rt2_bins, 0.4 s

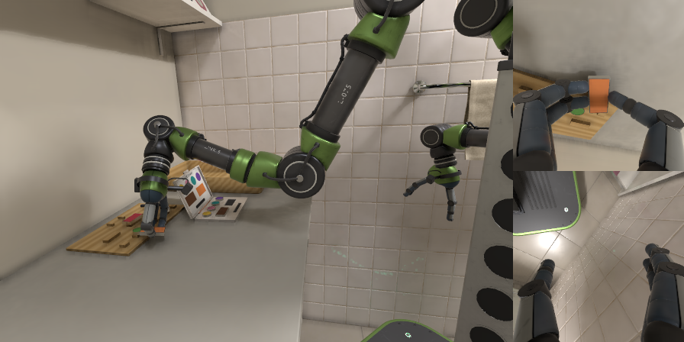R 175 -226 738, 31 0 -95, 95 0 31, 126, tips 0 -75 146, 12 74 147, -12 74 147. L 392 624 827, 6 14 -99, -88 47 2, 23, tips 0 21 129, 12 -20 131, -12 -18 131. Base. Camera -248 741 1130, 81 -52 -26, -56 -83 -5

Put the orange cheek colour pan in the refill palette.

0 128 128 128 128 128 128 0 128 128 128 128 128 128 128 128 128 128 127 130 128 128 128 238 128 128 128 128 128 128 128 128 128 128 128 128
